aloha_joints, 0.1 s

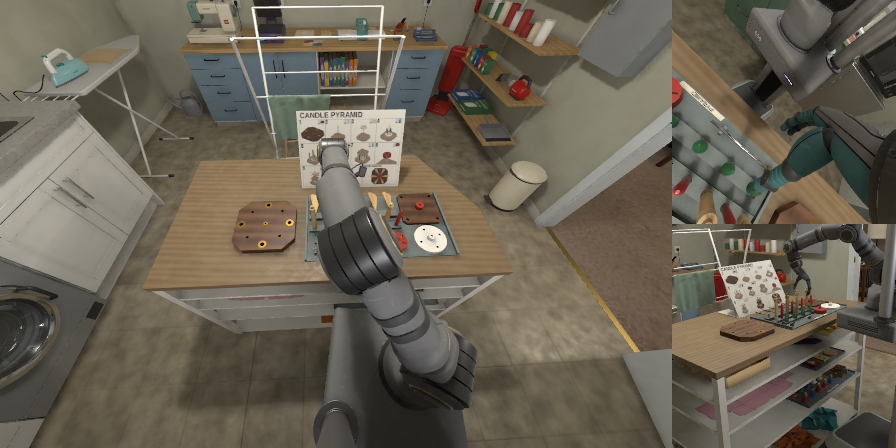R joints -68 37 -53 89 -148 -92 1, 391 203 174, 25 4 -97, -96 -15 -26, 74, tips 13 -5 105, 20 80 106, 5 83 105. Torso joints 587. Base. Camera 12 168 709, 58 6 -81, 11 -99 0
[-1.193, 0.651, -0.924, 1.549, -2.589, -1.602, 0.022, 0.91, 0.013, -0.005, 0.105, 0.020, 0.080, 0.106, 0.005, 0.083, 0.105, 0.587, 0.000, 0.000, 0.000]

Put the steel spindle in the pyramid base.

[-1.167, 0.747, -0.862, 1.615, -2.527, -1.463, -0.026, 0.67, 0.013, 0.007, 0.104, 0.020, 0.069, 0.106, 0.005, 0.071, 0.105, 0.587, 0.000, 0.000, 0.000]
